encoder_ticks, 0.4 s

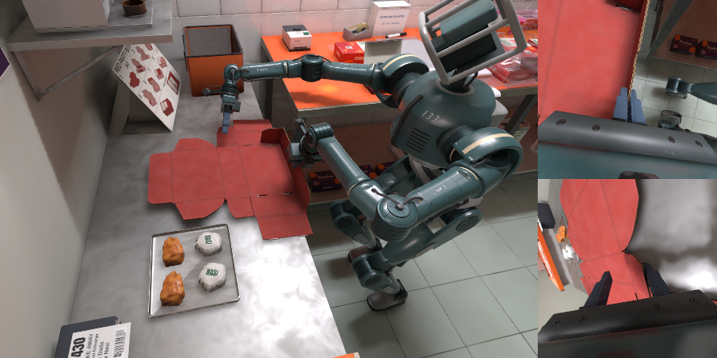R joints 84 36 -81 38 -56 74 1, 663 -271 862, 25 64 -72, 0 -75 -66, 56. L joints 85 21 -84 100 -95 69 -13, 450 -53 857, 11 -42 -90, -99 -1 -12, 3. Torso joints 267. Base. Camera 726 698 1588, -17 -68 -71, -98 21 3
3003,2456,1126,2479,1412,2891,2059,56,3018,2290,1091,3181,969,2833,1901,3,267,0,0,2048

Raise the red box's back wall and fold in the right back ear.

3055,2450,1054,2565,1303,2838,2149,38,3012,2265,1111,3096,1058,2873,1837,0,267,0,0,2048
